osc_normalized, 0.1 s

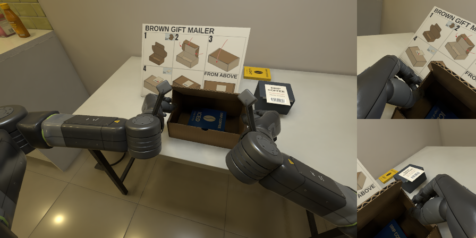R 549 -58 125, 75 38 -55, 48 -87 6, 1, tips 15 38 125, 21 56 127, 4 52 125, -13 49 121, -28 48 109. L 549 174 126, 75 -38 -54, -49 -87 -7, 1, tips 15 -37 124, 22 -55 127, 4 -51 124, -13 -46 121, -28 -49 109. Base. Head 16 36. Camera 165 25 475, 66 22 -72, 27 -96 -5

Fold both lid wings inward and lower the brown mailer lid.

[-0.006, -0.004, -0.012, -0.002, -0.005, 0.002, 1.00, 0.000, 0.000, 0.000, 0.000, 0.000, 0.000, 0.000, 0.000, 0.000, 0.000, 0.000, 0.000, 0.000, 0.000, 0.000, -0.004, 0.006, -0.012, -0.001, -0.004, 0.005, 1.00, 0.000, 0.000, 0.000, 0.000, 0.000, 0.000, 0.000, 0.000, 0.000, 0.000, 0.000, 0.000, 0.000, 0.000, 0.000, 0.000, 0.000, 0.000, 0.000, 0.000]
